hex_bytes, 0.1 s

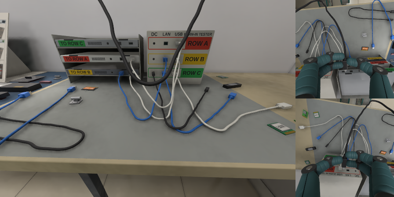R 92 -88 250, -2 100 7, -99 -1 -15, 5, tips 0 -13 129, 12 10 129, -12 10 131. L -80 -88 253, 2 100 7, -99 0 15, 4, tips 0 12 129, 12 -9 130, -12 -10 131. Base. Head 0 29. Camera 144, 0 48 88, 100 0 0

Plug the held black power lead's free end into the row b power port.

800800800800800800FFF800800800800800800800800800800800800800800800FFF8008008008008008008008008007E889F7F9800800
